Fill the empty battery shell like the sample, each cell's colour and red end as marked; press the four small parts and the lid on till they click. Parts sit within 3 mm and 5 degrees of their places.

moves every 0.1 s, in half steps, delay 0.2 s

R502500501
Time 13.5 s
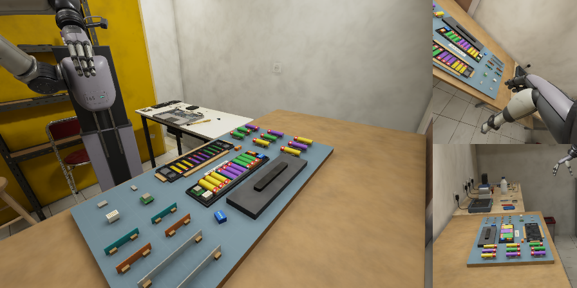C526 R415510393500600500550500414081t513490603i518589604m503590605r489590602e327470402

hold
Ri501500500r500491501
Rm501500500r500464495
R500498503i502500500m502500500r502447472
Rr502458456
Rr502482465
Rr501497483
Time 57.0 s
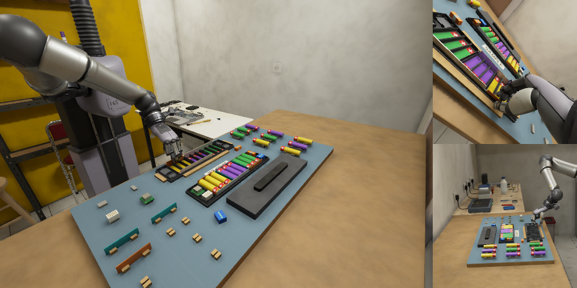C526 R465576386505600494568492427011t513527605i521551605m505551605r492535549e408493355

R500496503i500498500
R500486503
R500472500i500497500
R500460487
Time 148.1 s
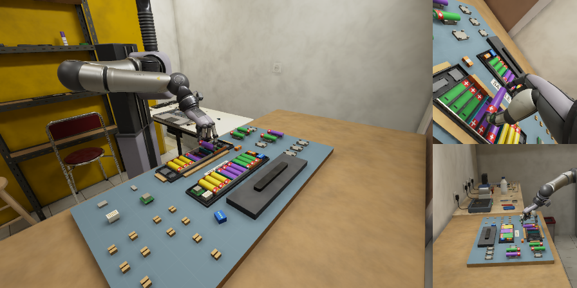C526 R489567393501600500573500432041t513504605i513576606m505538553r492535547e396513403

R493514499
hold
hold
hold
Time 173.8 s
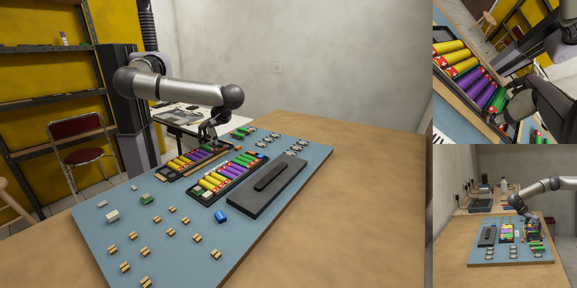C526 R491574401500600500426500568041t513503605i513576605m505537553r492536547e439519396

Rt501500500i500499500
Rt500499500i500502500
Rt499497500i500503500
Rt499497500i500504500
Rt500497500i500504500m500500502r500499502
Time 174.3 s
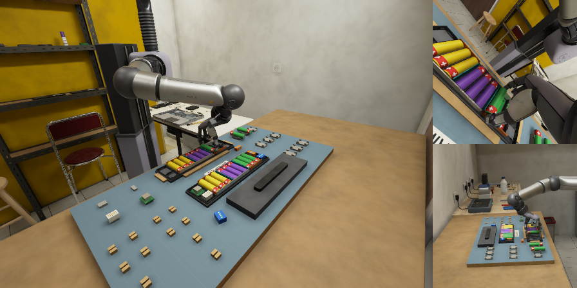C526 R491574401500600500426500568043t513501604i513577605m505537553r492536547e439519396

Rt500498500m500500505r500499504
Rr500498505
R500492503t500496500i500502500m500500505r500499505
R500482503i500502500m500500504r500500504
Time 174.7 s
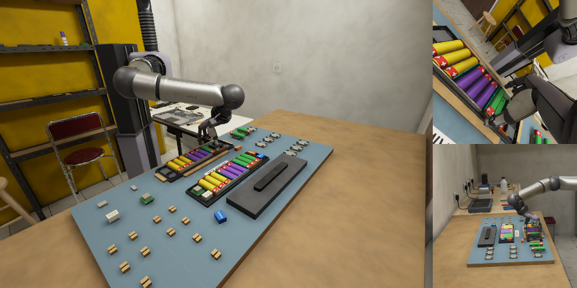C526 R491574401500600500426500568049t513498604i513582605m505537556r492535550e439519396

R505472506m500499504r500500503
R512468517
R529468535
R552472560
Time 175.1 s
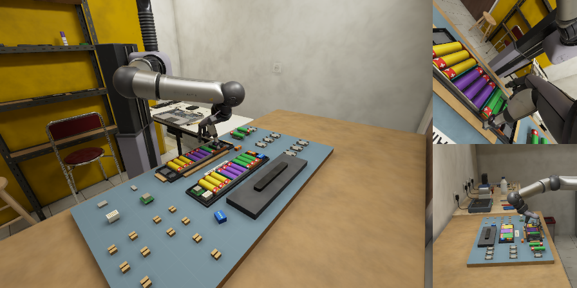C526 R492572401500600500426500568054t513494604i513584605m505537561r492534555e439518396

R573478585
R593486608
R604492621
R607496629e613502550
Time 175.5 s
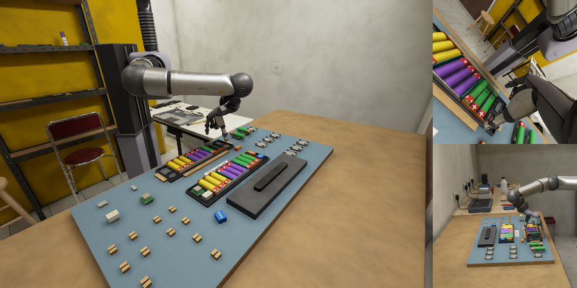C526 R500568410500600500426500568054t513494604i513584605m505536562r492534555e445517397

R604500627e611504559
R598506619e605506567
R581510598e588508563
R560512572
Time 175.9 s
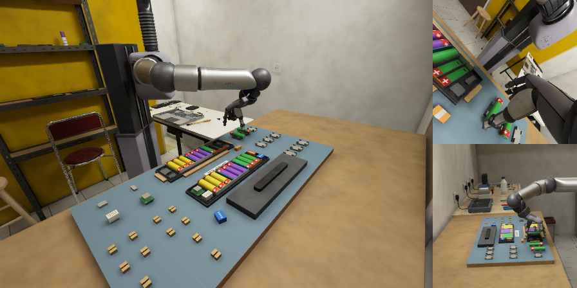C526 R515567427500600500426500568054t513494604i513584605m505536562r492534555e462517404

R537510547
hold
hold
hold
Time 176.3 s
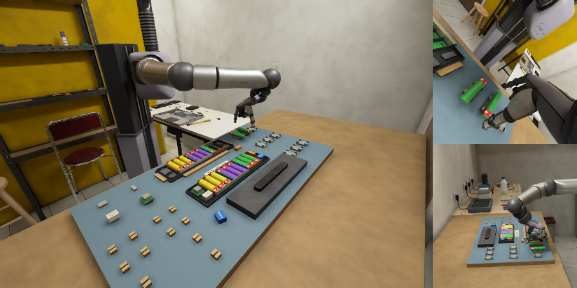C526 R527569441500600500426500568054t513494604i513584605m505536562r492534555e474518413

hold
R499508502
R499518502
R499528502
R499530502
